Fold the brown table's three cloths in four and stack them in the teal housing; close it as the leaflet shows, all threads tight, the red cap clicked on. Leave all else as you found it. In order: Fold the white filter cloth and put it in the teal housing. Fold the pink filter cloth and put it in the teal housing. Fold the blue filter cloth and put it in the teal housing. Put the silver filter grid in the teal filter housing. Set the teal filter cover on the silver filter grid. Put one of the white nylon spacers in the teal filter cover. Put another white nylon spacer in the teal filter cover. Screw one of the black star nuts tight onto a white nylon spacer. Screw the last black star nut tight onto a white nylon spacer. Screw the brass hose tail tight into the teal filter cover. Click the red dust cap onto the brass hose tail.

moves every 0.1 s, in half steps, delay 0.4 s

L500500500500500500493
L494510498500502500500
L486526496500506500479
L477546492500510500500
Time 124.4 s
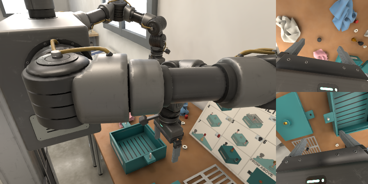C529 R525623361500600500460500592110e564535321 L526607485500600500540500409110e472515503

L468562491500514500483
L462572489500516500500
L460574488500518500488
L463574487500516500500e491542511
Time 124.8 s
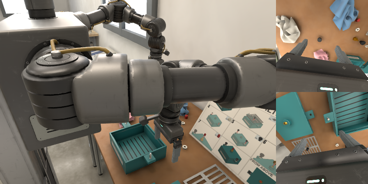C529 R525623361500600500460500592110e564535321 L524610485500600500538500407089e471517504

L466578490500514500494e496540507
L475576491500510500500
L484570495500504500497
L491560496
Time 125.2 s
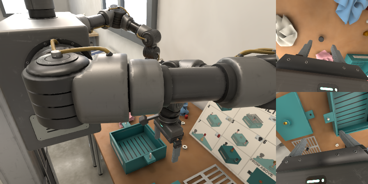C529 R525623361500600500460500592110e564535321 L517625482500600500527500404064e469525506

L494546498
L498528499
L498512499
hold
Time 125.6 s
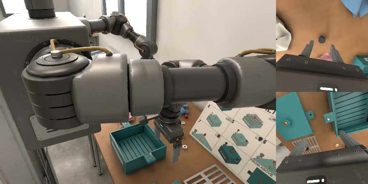C529 R525623361500600500460500592110e564535321 L512640481499600500522500402055e469534507

hold
hold
L500520500498500499497
L500542500498500499495
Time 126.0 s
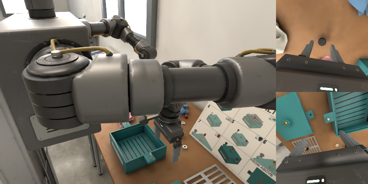C529 R525623361500600500460500592110e564535321 L512645481500600500522500402055e470539506

L500554500
L501548498
L501530498e507516493
L500512500
hold
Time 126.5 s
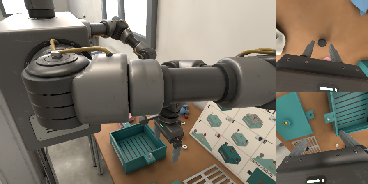C529 R525623361500600500460500592110e564535321 L512648481500600500522500403050e470541506

hold
hold
L500500500500502500495
hold
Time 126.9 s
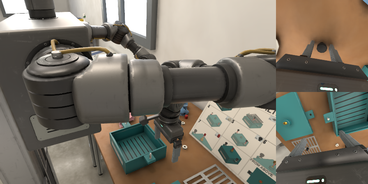C529 R525623361500600500460500592110e564535321 L512655481500600500522500402050e471546504

L500498500500500500495
L500498500500500500495
hold
L498500499500500500495
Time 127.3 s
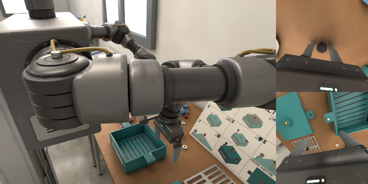C529 R525623361500600500460500592110e564535321 L512655481500600500521500402045e471546504

hold
L500500500500500500495
hold
L500500500500500500495
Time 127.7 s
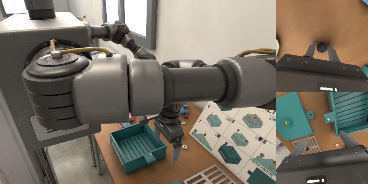C529 R525623361500600500460500592110e564535321 L512655481500600500521500402035e471545504

hold
L500500500500500500495
hold
hold
L498478499
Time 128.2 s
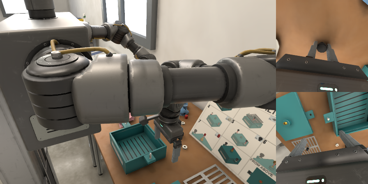C529 R525623361500600500460500592110e564535321 L512655481500600500521500402031e471546504

L499454494
L509440472500496500500
L518444444500494500500
L530464419500492500500e550484464
L535486408502492501500e561496451
L539498401502492501500e569506440
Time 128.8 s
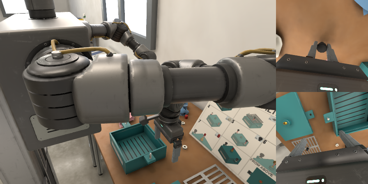C529 R525623361500600500460500592110e564535321 L512649480500600500522499402031e470543505

L537500400500492500500e566510436
L537500400500490500500
L535500401500490500500
L536500402500490500500
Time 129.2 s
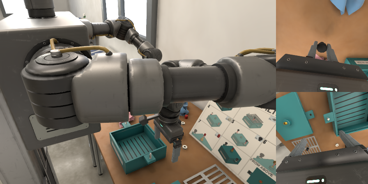C529 R525623361500600500460500592110e564534321 L518643464500600500527500404031e478539500

L537500400500490500500
L536502402500492500500e548512419
L535506403500492500500e542520418
L527526422500492500500e530534429
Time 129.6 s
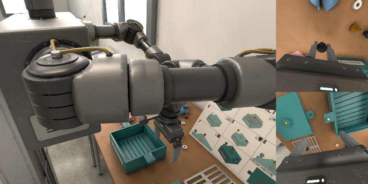C529 R525623361500600500460500592110e564535321 L525643444500600500533500406031e491542486

L518546447
L510552473499498497500
L506542492e495544489
L501526503e492536502
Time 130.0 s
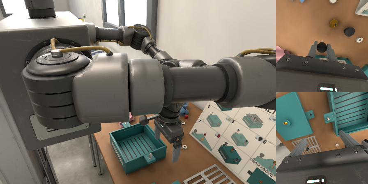C529 R525623361500600500460500592110e564534321 L532644425500600500539501408031e501545470

L498510503
hold
hold
hold
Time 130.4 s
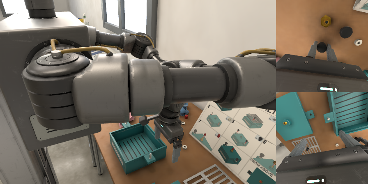C529 R525623361500600500460500592110e564535321 L534654420500600500541500409031e503554462

L500502500
L498508499499500502500
L498510499
hold
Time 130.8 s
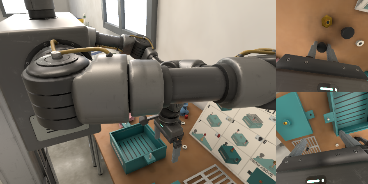C529 R525623361500600500460500592110e564535321 L534654420501600500541500409031e502556463

L500500500
hold
hold
hold
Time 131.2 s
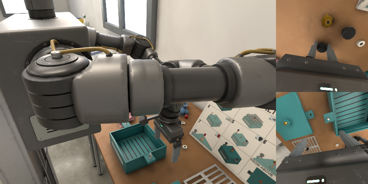C529 R525623361500600500460500592110e564535321 L534655420500600500541500409031e502557463

hold
hold
L500500500500500500516
hold
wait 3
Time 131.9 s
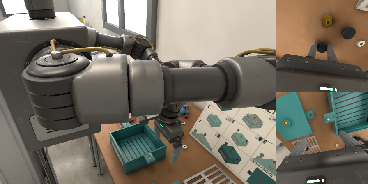C529 R525623361500600500460500592110e564535321 L534655420500600500541500409031e502557463

hold
L500476500
L500452500
L499422502
L493410503e498462525
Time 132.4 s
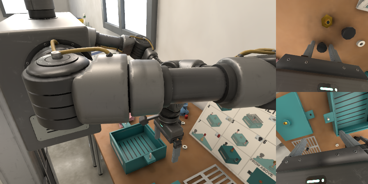C529 R525623361500600500460500592110e564535321 L534655420500600500541500409047e502557463

L485408512502506501500e490474534
L476422522502512501500e484482539
L470438528500520500500e482470541
L466454530500528500500e487448537
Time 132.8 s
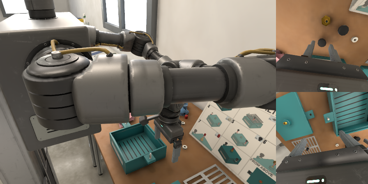C529 R525623361500600500460500592110e564535321 L534644420500600500541500409047e503552465

L462462532501532503500e485436538
L457466536501534503500e486426536
L456464538499534502500e477420538
L453468538500534500500e475426534
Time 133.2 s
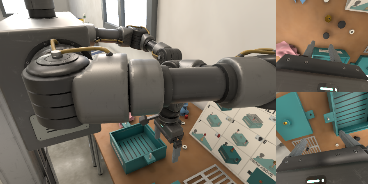C529 R525623361500600500460500592110e564534321 L529629424501600500531500405047e500546472

L452466540500532500500e469440540
L452468540499532502500e464458543
L452470540499532502500
L450472539501534503500
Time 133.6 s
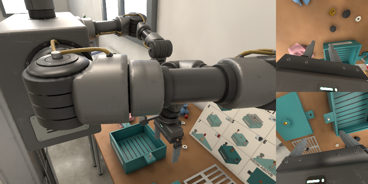C529 R525623361500600500460500592110e564535321 L521623431500600500508500400047e496532480

L449474538502532501500
L449478538500532500500
L446482539500534500500
L445484540500534500500
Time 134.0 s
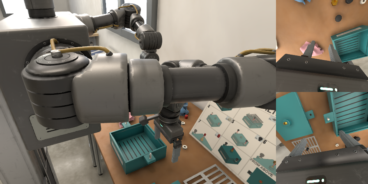C529 R525623361500600500460500592110e564535321 L511616439500600500485500401047e489522488

L442488541502532501500
L440490540501532503500
L440492540499534502500e440490540
L441492538500534500500e441478535
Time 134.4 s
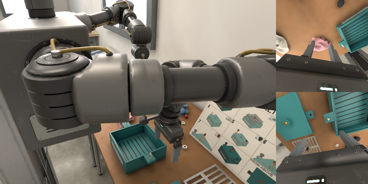C529 R525623361500600500460500592110e564535321 L501612447500600500463500407047e480519497

L440492537500532500500e442474529
L442492536500530500500e441480528
L455496528499524502500e451484520
L471498519501516503500e473480508
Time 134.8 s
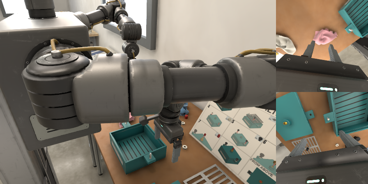C529 R525623361500600500460500592110e564535321 L489610455500600500442500418047e469517505

L481500504499514502500e502440479
L483498503500512500500e520390451
L487496513e517394449
L490494515502502501500e502442475
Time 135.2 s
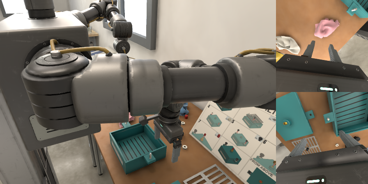C529 R525623361500600500460500592110e564535321 L478609461500600500428500431047e458513511

L493498510500502500500e492486497
hold
hold
hold
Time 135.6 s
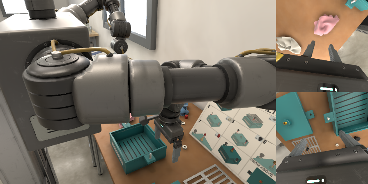C529 R525623361500600500460500592110e564535321 L476609463500600500424500435047e460497504

hold
hold
hold
B500500501
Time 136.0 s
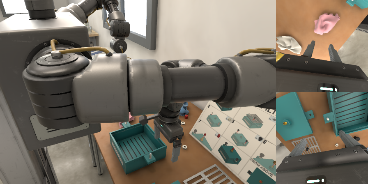C529 R525623362500600500460500592110e564535321 L475609464500600500423500436047e459495504

B500500505
B500500512
B500500519
B500500526
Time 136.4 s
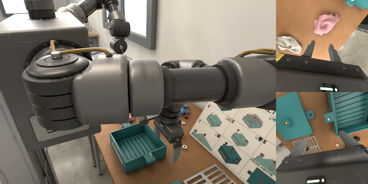C529 R525623361500600500460500592110e564535321 L475609464500600500423500436047e459495504

B500500533
B500500539
R499500502 L499500502 B500500544
B500500550
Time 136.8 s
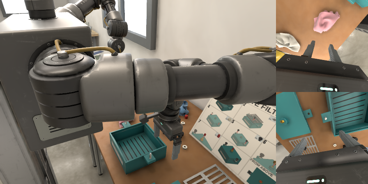C529 R525623366500600500455500589110e566535328 L470608466500600500427500432047e451495505

B500500555
B500500560
R499498502 B500500565
L497500501 B500500569
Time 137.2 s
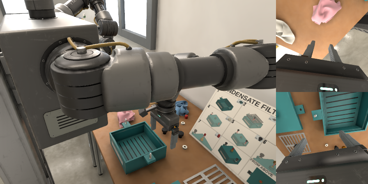C529 R523623377500600500445500584110e569535341 L458609470500600500435500424047e438495507

B500500573
B500500576
B500500578
B500500581
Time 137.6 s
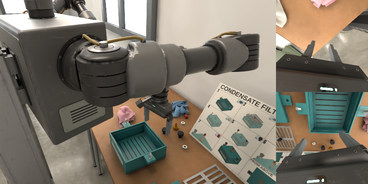C529 R519623395500600500431500572110e570535366 L437609474500600500450500414047e412495506

B500500584
B500500585
B500500586
R498500499 B500500585
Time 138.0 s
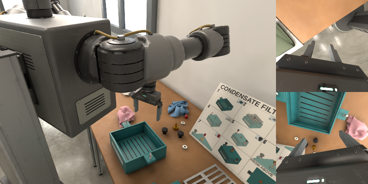C529 R508623415500600500416500554110e565534398 L410609473500600500471500404047e379495499

B500500586
B500500585
B500500583
B500500580
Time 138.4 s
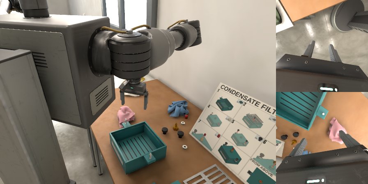C529 R492623433500600500405500531110e551534431 L382609465500600500496500400047e346495482

B500500578
B500500575
B500500572
B500500568
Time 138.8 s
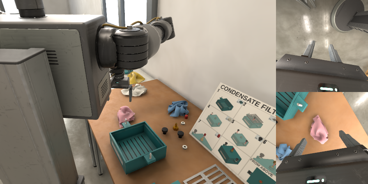C529 R469623448500600500400500503110e523535466 L355609448500600500524500403047e312495450

B500500564
B500500559
B500500554
B500500548
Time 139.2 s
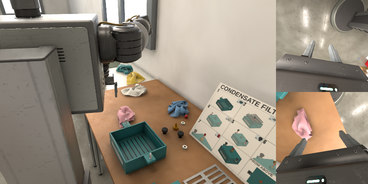C529 R451623455500600500401500484110e504535481 L339609432500600500542500409047e299495430

L502498501 B500500542
R502500501 B500500536
B500500530
B500500524
